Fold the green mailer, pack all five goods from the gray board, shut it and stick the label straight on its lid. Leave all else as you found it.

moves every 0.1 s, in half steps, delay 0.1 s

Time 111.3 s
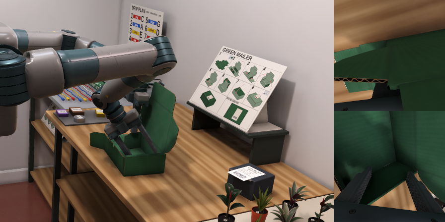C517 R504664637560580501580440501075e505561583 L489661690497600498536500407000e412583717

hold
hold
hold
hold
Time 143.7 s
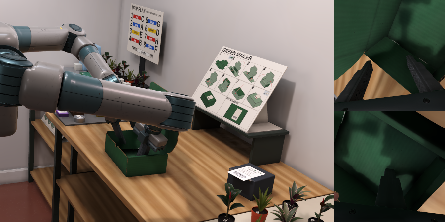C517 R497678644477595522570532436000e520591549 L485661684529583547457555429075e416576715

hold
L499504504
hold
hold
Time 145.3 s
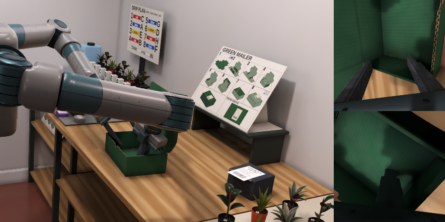C517 R497678645477595523570532436000e520591549 L485664684553580528432560458076e399575724

L488530521
L488536521506506511500
L488544521e511508494
L488552521506500511500e515508495
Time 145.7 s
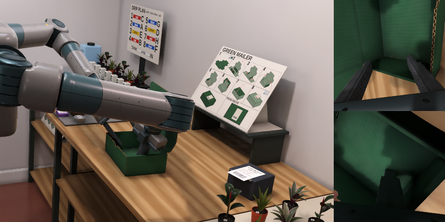C517 R497678645477594523570533436000e520591549 L485664684554580526431560460076e396575725

L490556520504498511500e518516492
L489560518504492511500e519522494
L489560518502488512500e522526491
L489562518500484513500e529526487
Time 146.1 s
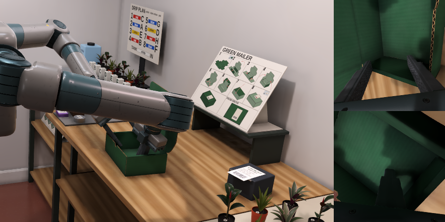C517 R497678645477595523570533436000e520591549 L485665684555578529432562461077e398576724

L488560516496482514500
L488560514492478515500
L490558514490474516500
L489556512488470516500
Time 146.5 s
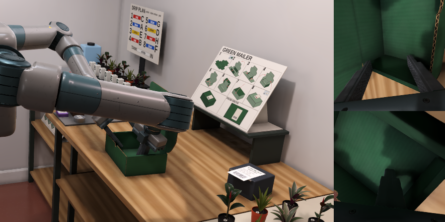C517 R497678645477595523570532436000e520591549 L486665684554577534435564459076e402578722

L490554509488468516500
L490546509488466516500
L490528509488466514500
L492508507488466514500
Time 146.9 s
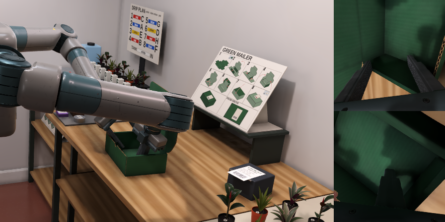C517 R497678645477595523570532436000e520591549 L486666684549577541440564451078e407579720

L492492507487472512506
L490482507488478510500
L491482505
hold
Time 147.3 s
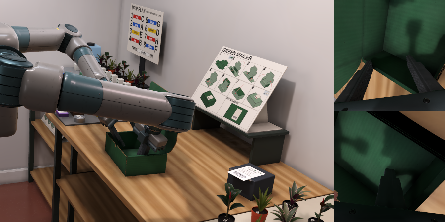C517 R497678645476595522570532436000e520591549 L485664685539582543444558440074e411578718

L501490497500498500500
L501498497
hold
hold
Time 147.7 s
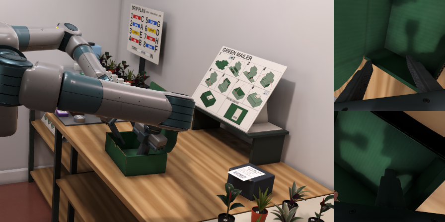C517 R497678645477595522570532436000e520591549 L485662685538582543445558439074e411577718

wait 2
R495490491 L503468491498498501500e506476498
R493448490e503492501 L501438483495494504496e509456495
R488406487e510436493 L491428486488484508500e500448500
R484370488e513414489 L473438494481474512496e490456507
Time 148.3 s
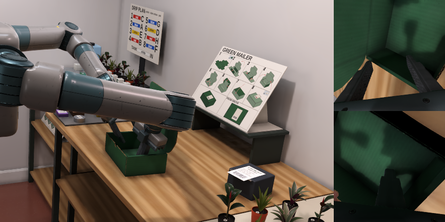C517 R497677644477595521570531436000e521590548 L486659684538582542445557438070e412574718

R485360478499500498500e514398483 L459454504473466515500e480468509
R485368467497504497510 L455462510472464517497
R498392440492510494500 L456468512470462518500
R511418410487518493519 L456468514472462517500
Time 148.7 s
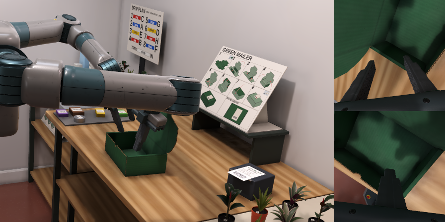C517 R495657642478595521570530435000e523576545 L481651684525589537452545424063e409567719

R522444384484522490500 L453470523473458513500
R527462368484526488509 L446472536476456510508
R530470363481526487500e506450408 L442476554482454504500
R531474360481528487509e502452407 L438482568487452500510
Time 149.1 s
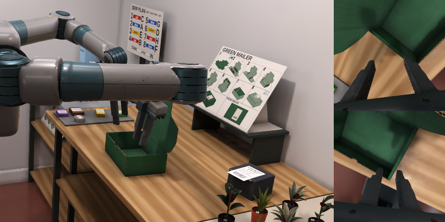C517 R497646627485597516564522426028e525566534 L474646687511596527468529410067e402565722

R531476360479528488500 L436486577490450495500
R531476360479528488509 L436490581490450495506
R532476358479528488500 L436490583492450494500
R530476364481526487500 L436490583492450494507e414500519
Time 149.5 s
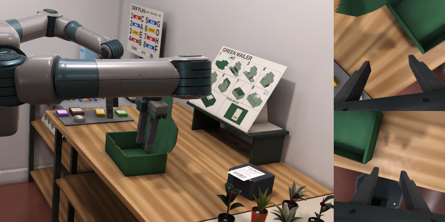C517 R502641605494599509553511416046e525558518 L465643699506597522493522403083e388565727

R520484399487520492500 L436488583492450494500
R511490442490512495500 L436488583492450494506
L436490583492450494500
L436490583494450494507
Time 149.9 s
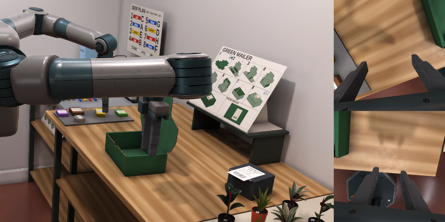C517 R506638588500600502543501410046e524555506 L455642712504598518520517404096e373565730

R499500498 L436490583494450494500
R499500496500500500500 L436488583494450495506
L436486581492450496500
L436488581492450494506
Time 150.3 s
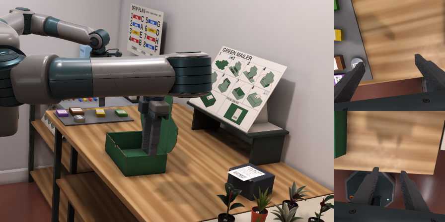C517 R506638588500600500542500409046e524555506 L445641725502599515546512412109e360567731

L436488583492450494500e438502497
L436488583494450494507e442500495
L438488583494450494500
L438486583494450494506
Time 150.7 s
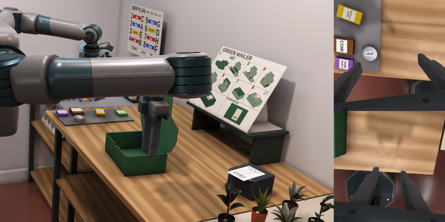C517 R506638588500600500542500409046e524555506 L435639739502599511568507427122e349568730

L437488581492450494500
L441488578492454496500
L457490556495466497500
L474494531
